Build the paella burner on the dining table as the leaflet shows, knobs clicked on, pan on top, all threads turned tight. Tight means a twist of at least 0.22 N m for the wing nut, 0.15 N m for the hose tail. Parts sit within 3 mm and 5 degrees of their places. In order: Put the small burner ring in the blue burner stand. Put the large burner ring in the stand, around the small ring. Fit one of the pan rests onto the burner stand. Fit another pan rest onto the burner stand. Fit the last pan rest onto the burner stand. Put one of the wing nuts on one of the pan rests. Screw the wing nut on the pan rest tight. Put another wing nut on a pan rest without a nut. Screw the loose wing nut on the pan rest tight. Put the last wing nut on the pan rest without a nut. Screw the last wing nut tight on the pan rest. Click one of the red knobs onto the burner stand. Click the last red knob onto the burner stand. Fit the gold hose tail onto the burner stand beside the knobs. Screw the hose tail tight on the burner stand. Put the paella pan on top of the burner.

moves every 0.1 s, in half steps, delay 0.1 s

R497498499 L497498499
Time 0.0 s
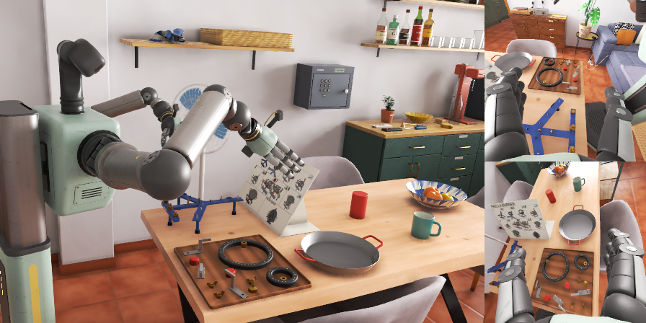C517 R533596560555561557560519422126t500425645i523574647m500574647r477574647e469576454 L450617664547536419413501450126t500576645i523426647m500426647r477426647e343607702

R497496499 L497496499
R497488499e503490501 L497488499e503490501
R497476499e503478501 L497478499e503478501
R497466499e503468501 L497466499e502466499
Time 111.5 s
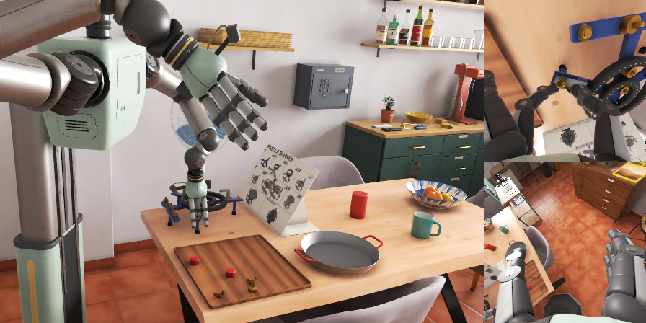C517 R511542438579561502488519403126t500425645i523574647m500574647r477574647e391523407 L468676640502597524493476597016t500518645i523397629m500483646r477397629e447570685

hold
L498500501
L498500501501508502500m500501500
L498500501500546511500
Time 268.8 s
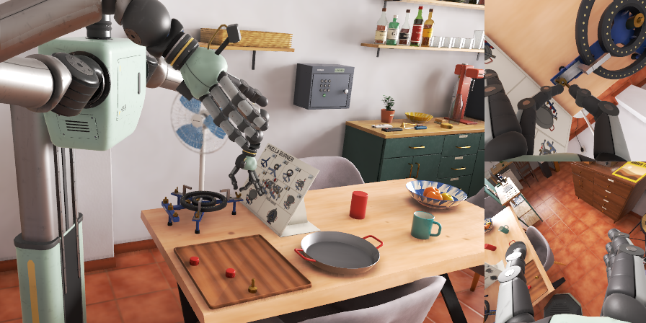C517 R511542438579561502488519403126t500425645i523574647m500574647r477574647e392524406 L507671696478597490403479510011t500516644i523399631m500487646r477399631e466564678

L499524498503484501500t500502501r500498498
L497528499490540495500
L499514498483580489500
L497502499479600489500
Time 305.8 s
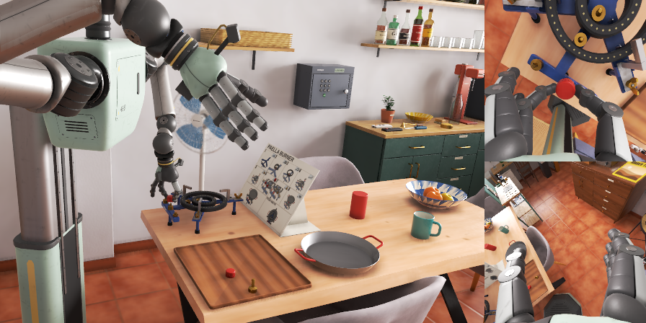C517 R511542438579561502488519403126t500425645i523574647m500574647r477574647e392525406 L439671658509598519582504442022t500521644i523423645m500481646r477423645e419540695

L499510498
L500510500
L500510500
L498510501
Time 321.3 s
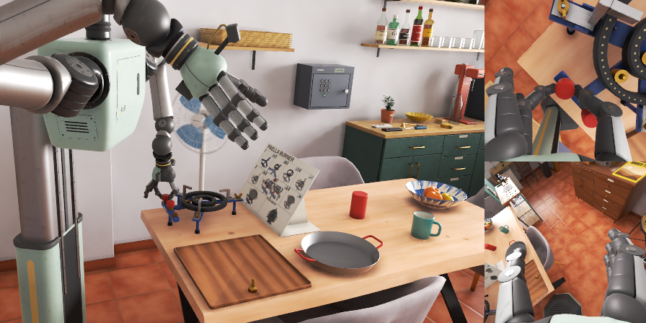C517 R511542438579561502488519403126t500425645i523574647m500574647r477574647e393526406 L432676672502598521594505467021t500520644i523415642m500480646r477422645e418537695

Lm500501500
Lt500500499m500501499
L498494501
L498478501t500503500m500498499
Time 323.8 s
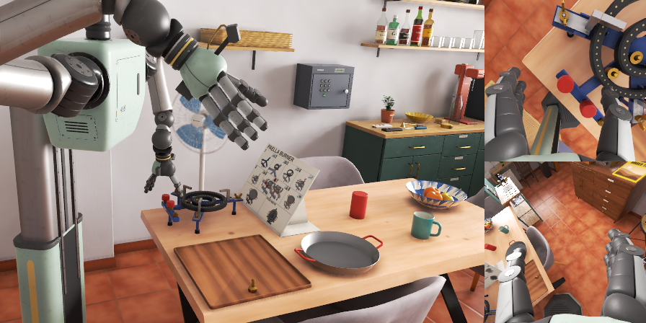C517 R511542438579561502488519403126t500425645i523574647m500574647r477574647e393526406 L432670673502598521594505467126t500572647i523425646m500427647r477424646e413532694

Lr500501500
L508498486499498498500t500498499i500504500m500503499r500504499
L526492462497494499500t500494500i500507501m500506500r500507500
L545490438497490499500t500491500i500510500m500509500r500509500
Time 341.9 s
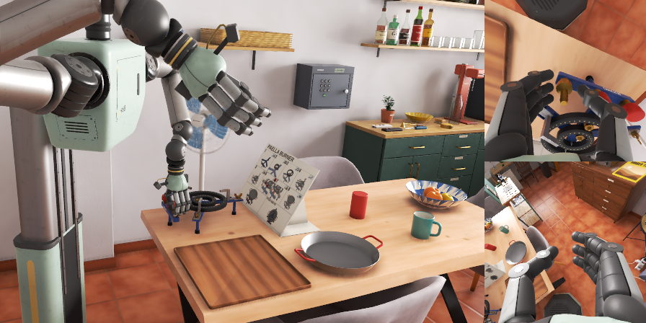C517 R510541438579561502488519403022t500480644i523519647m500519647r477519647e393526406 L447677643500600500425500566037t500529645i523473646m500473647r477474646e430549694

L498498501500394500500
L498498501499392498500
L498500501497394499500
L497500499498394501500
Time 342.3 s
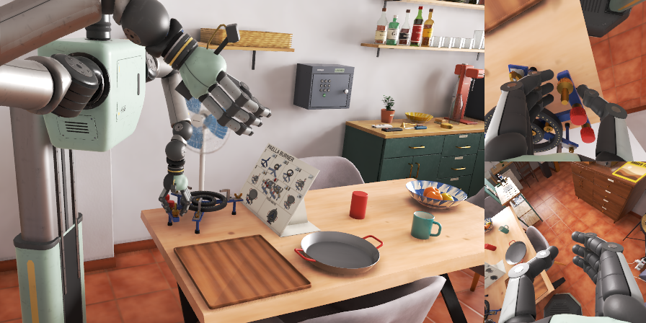C517 R511542438579561502488519403022t500480644i523519647m500519647r477519647e393526406 L447677643500600500400500493037t500529645i523473646m500473647r477474646e430549694

L498500501500400500500t500498500i500501500m500502500r500501500
L499502498500424500500t500495500i500505500m500505500r500505500
L497506499500456500500t500491500i500508500m500508500r500508500
L497506499500478500500t500495500i500510500m500505500r500505500
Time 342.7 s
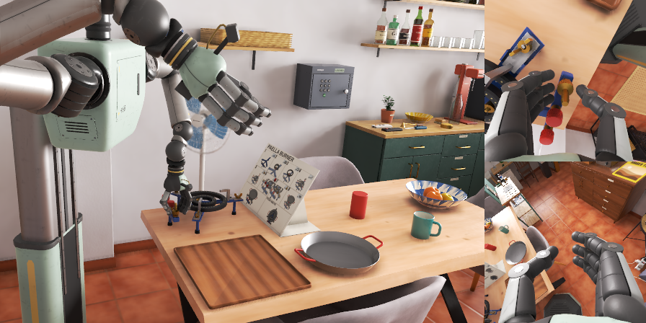C517 R510541438579561502488519403022t500480644i523519647m500519647r477519647e393526406 L447677642500600500425500434032t500526645i523476646m500476647r477476646e431549694

L497502499500490500500t500495500i500505500m500505500r500505500
L498500501499500498500t500495500i500504500m500505500r500505500
L498498501500512500500t500496499i500500499m500502500r500501500
L497498499500548500500t500491497i500502499m500504499r500503499
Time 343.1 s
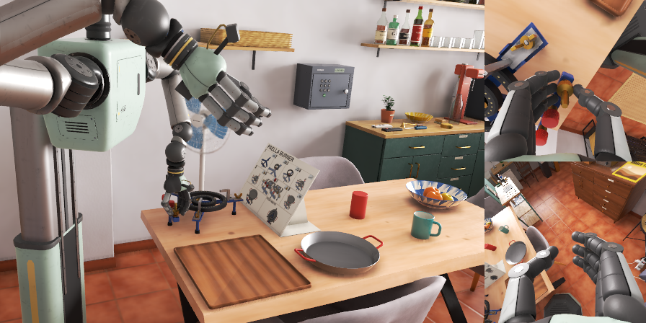C517 R511542438579561502488519403022t500480644i523519647m500519647r477519647e393526406 L447678642500600500428500430022t500520645i523483646m500480647r477483647e431550694

L497500499500586500500t500486494i500505498m500508497r500505498
L498500501502602499500
L501498502502606499500t500488495i500506498m500511496r500505498
L503498501500604500500t500489496i500504499m500512496
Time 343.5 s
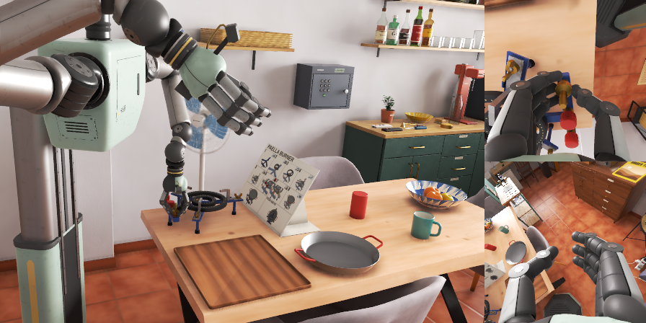C517 R510541438579561502488519403022t500480644i523519647m500519647r477519647e393526406 L446678642500600500401500486019t500517644i523487645m500480647r477487645e431550694

L502498499500606500500
L502498499502604499500
L502498499502606499500r500501500
L501498497500606500500
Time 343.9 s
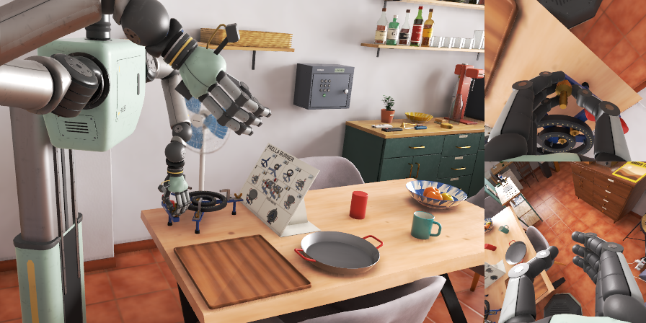C517 R511541438579561502488519403022t500480644i523519647m500519647r477519647e393526406 L446678643500600501421500561019t500517644i523490644m500480647r477489644e431550694

L501498497500604500500
L499498496500604500500
L499498496500606500500
L499498496502606499500
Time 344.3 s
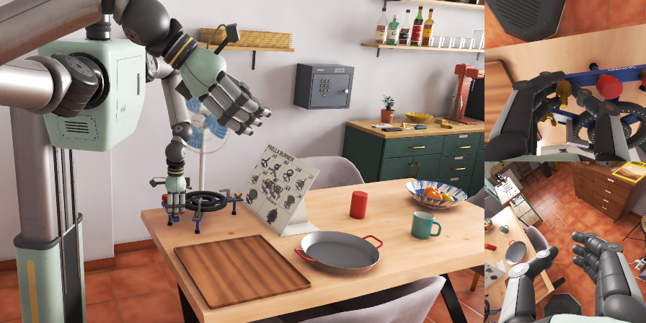C517 R511541438579561502488519403022t500480644i523519647m500519647r477519647e393526406 L447678643500600500497500600019t500517644i523491644m500480647r477490644e431550694

L499498496502608499500
L496496495501606502500m500512496
L496498495501606502500t500488496
L496498495500606500500
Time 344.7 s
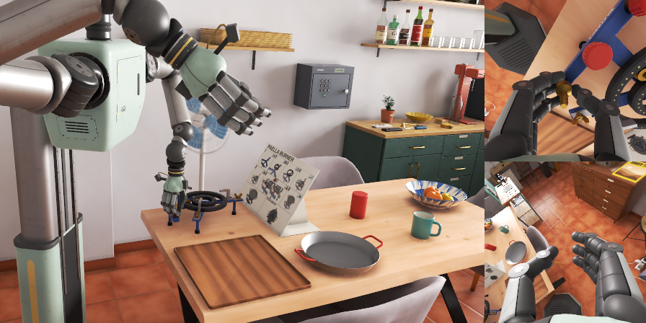C517 R511541438579561502488519403022t500480644i523519647m500519647r477519647e393526406 L447678643500600500562500579019t500517644i523491644m500480647r477490644e431550694

L495496498500606500500
L495498498502606499500
L495498498502600499500t500491496m500509497
L493498498500576500500t500497499m500503499
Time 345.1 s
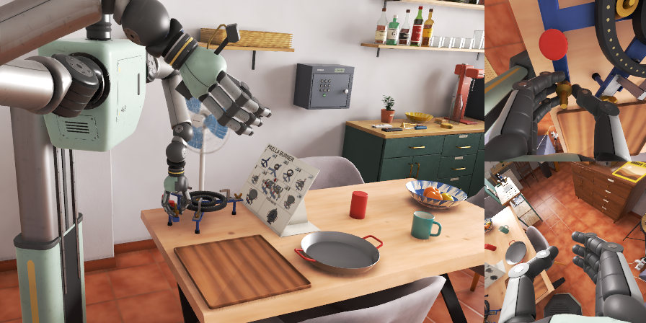C517 R511541438579561502488519403022t500480644i523519647m500519647r477519647e392526406 L447678642501600500600499502019t500517644i523491644m500480647r477490644e431550694

L493498498500548500500t500501500m500499500
L494498500501526502500i500499500r500499500
L496498500501512502500t500500499i500498500m500499500r500498500
L496498500500504500500t500500499m500498500
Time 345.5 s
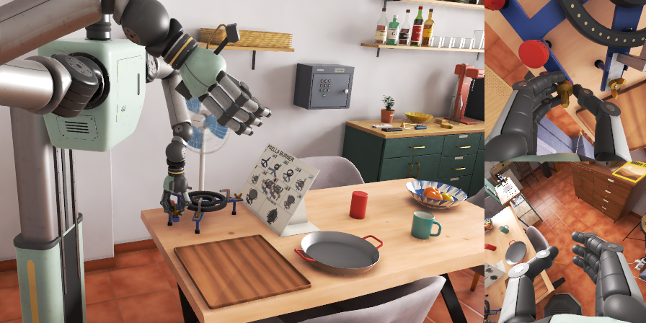C517 R510541438579561502488519403022t500480644i523519647m500519647r477519647e392526406 L447678642500600500598500478022t500520645i523490644m500480647r477490644e431550694

Lt500502499i500496500m500497500r500496500
Lt500506500i500490501m500494500r500491501
Lt500509500i500488502m500494500r500488502
Li500489502m500496500r500489502
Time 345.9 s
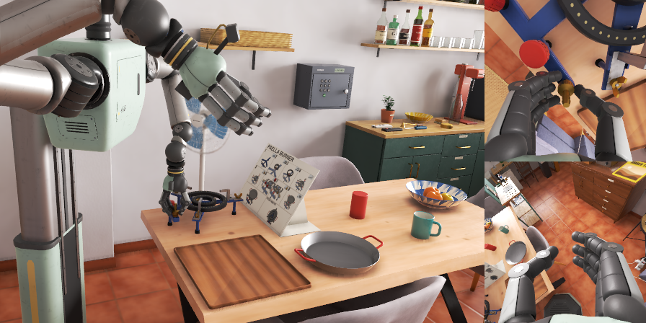C517 R510541438579561502488519403022t500480644i523519647m500519647r477519647e393526406 L447678642500600500597500477030t500523645i523484644m500475647r477483644e431550694

Lt500504500i500493502m500499500
L500500500500496500500t500501500i500496501r500496501
L500500500500460500500
L500498500499418498500
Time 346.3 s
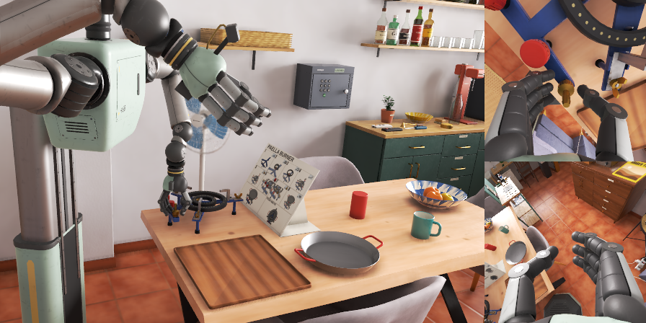C517 R511542438579561502488519403022t500480644i523519647m500519647r477519647e393526406 L447678642500600500599500483038t500529645i523475646m500473647r477475646e431550694

L498498501499398498500i500499500
L498500501498394501500
L498500501498396501500
L498500501500392500500
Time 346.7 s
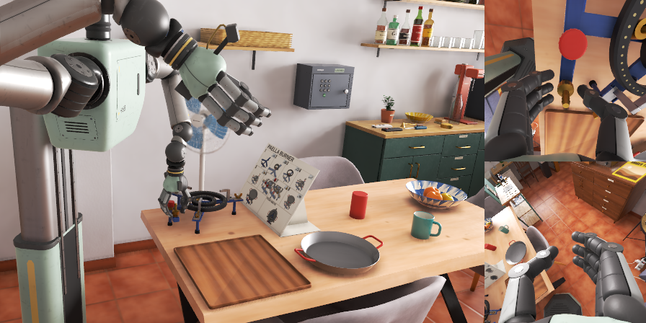C517 R510541438579561502488519403022t500480644i523519647m500519647r477519647e393526406 L447678642500600500578500563038t500529645i523474646m500473647r477474646e431550694

L497498499499392498500
L497498499497392499500
L498500501498394501500
L498500501500394500500
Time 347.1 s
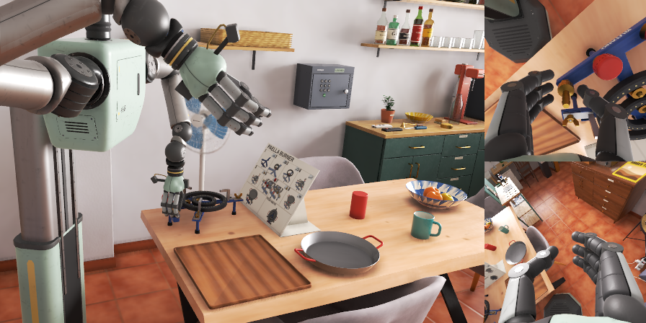C517 R511541438579561502488519403022t500480644i523519647m500519647r477519647e393526406 L447678642500600500519500598038t500529645i523474646m500473647r477474646e430550694

L498498501500392500500
L500498500497394499500
L500500500497394499500
L498500501500394500500
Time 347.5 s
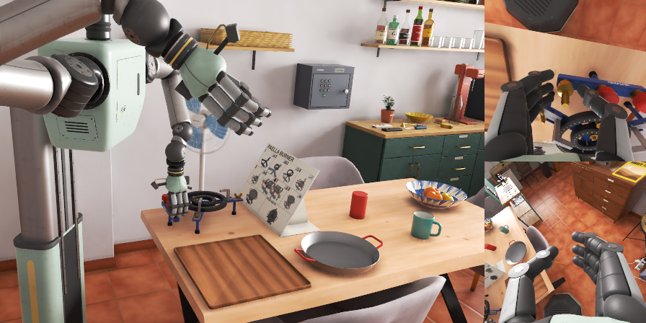C517 R511541438579561502488519403022t500480644i523519647m500519647r477519647e393526406 L447678642500600500441500581038t500529645i523474646m500473647r477474646e430550694

L498500501500394500500
L497498499497396499500
L498498501497396499500
L498500501498392501500
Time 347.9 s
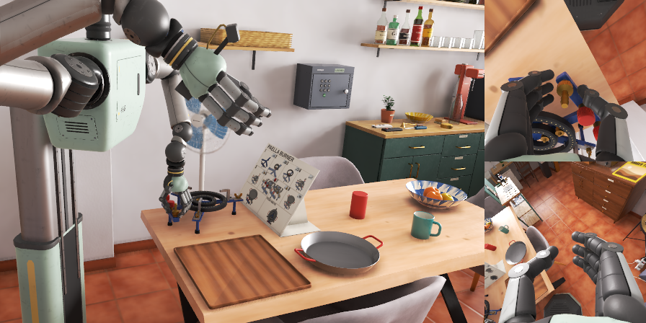C517 R511542438579561502488519403022t500480644i523519647m500519647r477519647e393526406 L447678642500600500401500515038t500529645i523474646m500473647r477474646e430550694

L498500501500392500500
L498500501500398500500t500499500i500501500m500502500r500501500
L497500499497424499500t500496500i500504500m500505500r500505500
L497502499499454498500t500492500i500508500m500509500r500508500
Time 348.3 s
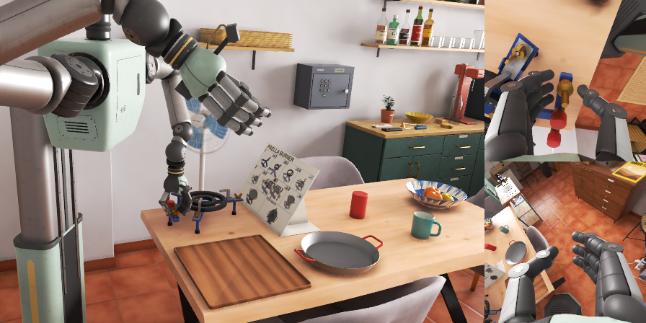C517 R511541438579561502488519403022t500480644i523519647m500519647r477519647e393526406 L447678642500600500419500442037t500528645i523474646m500474647r477475646e430550694

L497502499500476500500t500489500i500510500m500506500r500505500
L497500499500488500500t500495500i500504500m500506500r500505500
L499498498500498500500t500495500i500504500m500501499r500504500
L497500499500510500500t500498499i500501500m500503499r500501500
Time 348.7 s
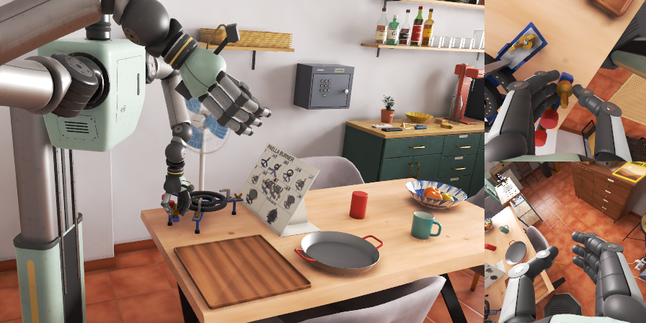C517 R511541438579561502488519403022t500480644i523519647m500519647r477519647e393526406 L447678642500600500429500429022t500520645i523483646m500480647r477482646e430551694

L497500499500544500500t500493497i500503499m500506498r500502499
L498498501500582500500t500488495i500505498m500509497r500505498
L498498501500600500500t500488495i500506498m500510497
L500498500502604499500t500488496m500511497r500505499
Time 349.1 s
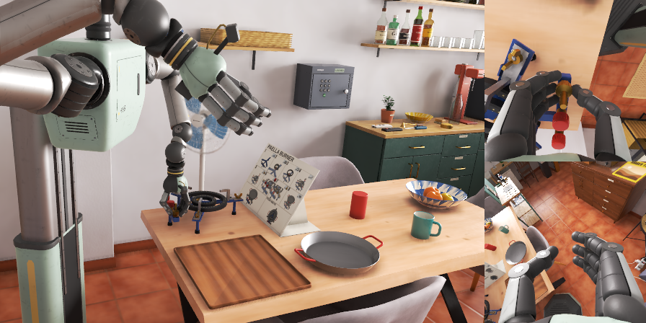C517 R510541438579561502488519403022t500480644i523519647m500519647r477519647e393526406 L446678642500600500407500464019t500517644i523486645m500480647r477485645e430551694

L500498500502606499500i500503499r500503499
L500498500500606500500m500512497
L502498499500606500500i500502500r500502500
L501498497502606499500
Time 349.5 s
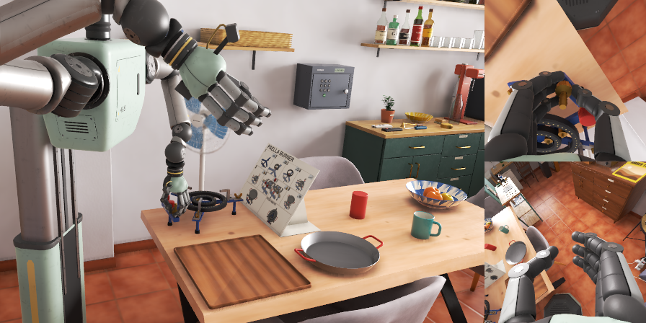C517 R510541438579561502488519403022t500480644i523519647m500519647r477519647e393526406 L446678642500600500409500542018t500517644i523490644m500480647r477489644e430550694

L501498497502606499500t500488495
L500498496500606500500t500488496
L500498496500604500500t500490496
L499498496500608500500t500490497i500499500m500510497r500499500
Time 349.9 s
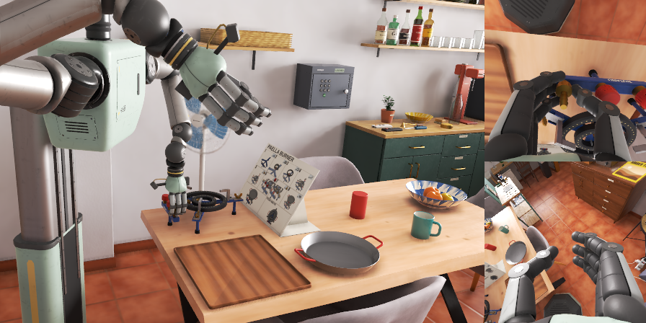C517 R511541438579561502488519403022t500480644i523519647m500519647r477519647e393526406 L447678643500600500465500594018t500517644i523491644m500481647r477490645e430550694

L498498494500608500500t500491497r500498500
L498498494500606500500t500492497i500498500m500509497
L498498494502606499500t500492497
L496498495502608499500i500499501
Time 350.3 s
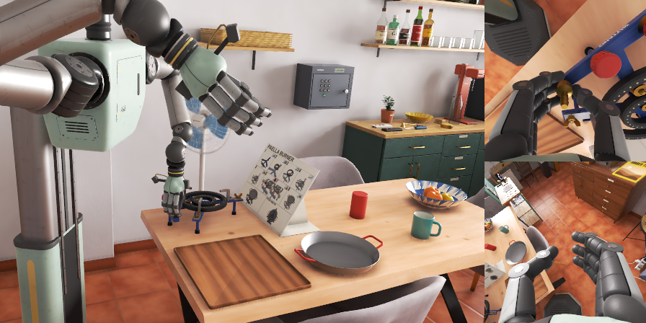C517 R511541438579561502488519403022t500480644i523519647m500519647r477519647e393526406 L447678643500600500543500590019t500518645i523490644m500481647r477489645e430550694

L496498495500606500500t500490496
L496498495500604500500t500489496i500501500m500509497r500501500
L496498495500604500500
L494498496503602501500t500491497m500507498
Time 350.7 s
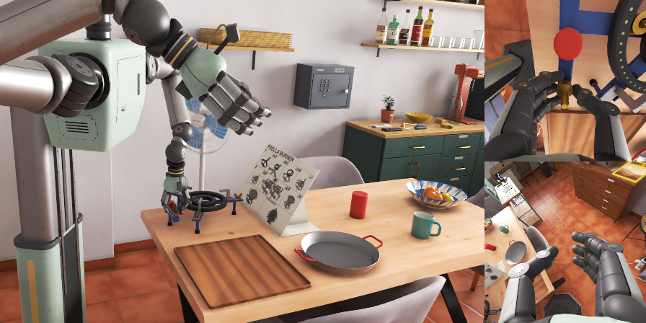C517 R511541438579561502488519403022t500480644i523519647m500519647r477519647e393526406 L447678642500600500597500522019t500518645i523490645m500481647r477489645e430550694

L495498498503578501500t500497499i500499500m500503499r500499500
L495498498500550500500t500501500m500499500
L495498498498528501500
L495498498500514500500t500501500i500498500r500498500
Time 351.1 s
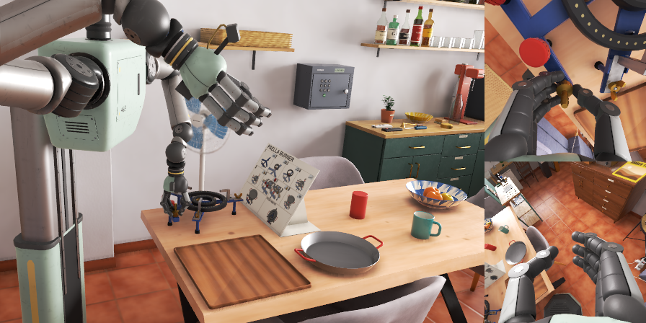C517 R511541438579561502488519403022t500480644i523519647m500519647r477519647e393526406 L447678642500600500598500482021t500519645i523489645m500480647r477488645e430551694

Lt500501500i500498500m500499500r500498500
Lt500502499i500496500m500497500r500496500
Lt500506500i500491501m500494500r500492501
Lt500509499i500488501m500493499r500489501
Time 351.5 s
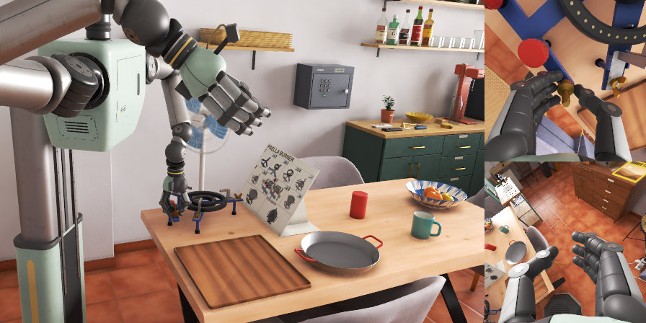C517 R511541438579561502488519403022t500480644i523519647m500519647r477519647e393526406 L447678642500600500597500478027t500522645i523484645m500477647r477484645e430551694

Lt500507500i500490501m500496499r500491501
Lt500503500r500494501
L498500501500490500500i500497501r500497501
L498500501498452501500
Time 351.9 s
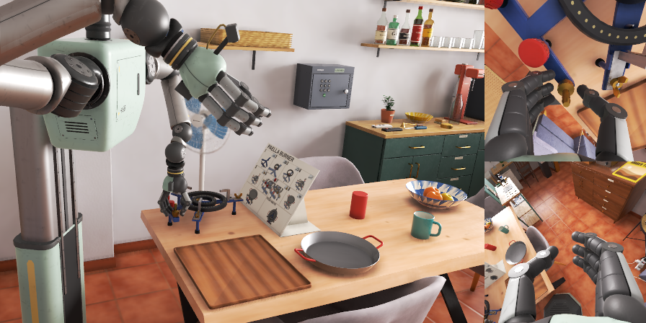C517 R510541438579561502488519403022t500480644i523519647m500519647r477519647e393526406 L447678642500600500598500479037t500528645i523475646m500473646r477475646e430551694

L498500501497414499500r500499500
L498498501500398500500r500499500
L498498501500394500500
L500500500499394498500
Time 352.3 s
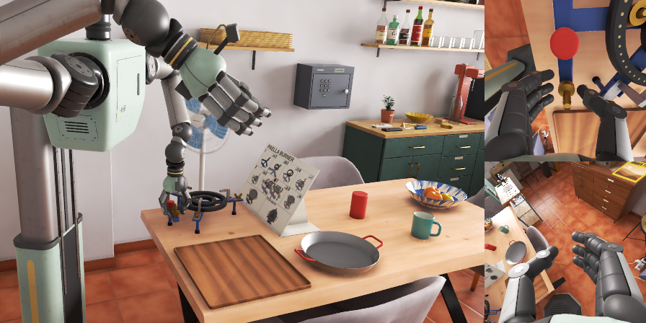C517 R510541438579561502488519403022t500480644i523519647m500519647r477519647e393526406 L447678642500600500591500541037t500528645i523474647m500473646r477474646e430551694

L498500501498394501500
L498498501498394501500
L498498501498392501500
L499500498499394498500
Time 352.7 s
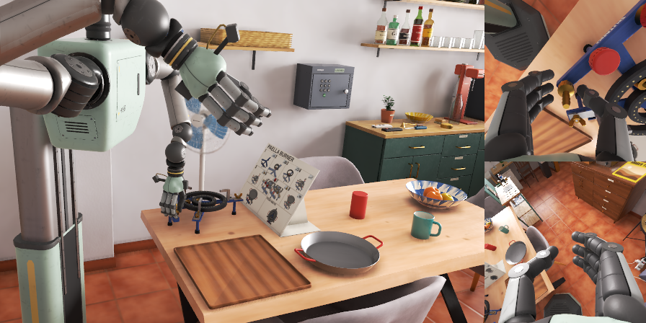C517 R511542438579561502488519403022t500480644i523519647m500519647r477519647e393526406 L447678642500600500534500594037t500528645i523474647m500473646r477474646e430551694

L498500501500392500500
L498498501498394501500
L498498501497394499500
L497500499497396499500
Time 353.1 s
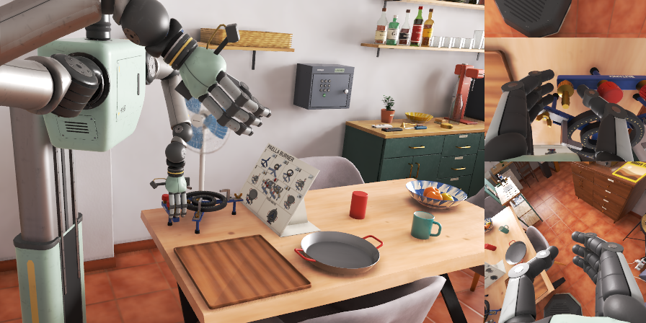C517 R511541438579561502488519403022t500480644i523519647m500519647r477519647e393526406 L447678642500600500455500589037t500528645i523474647m500473646r477474646e430551694

L498500501500394500500
L498500501500394500500
L498500501498394501500
L500498500498394501500
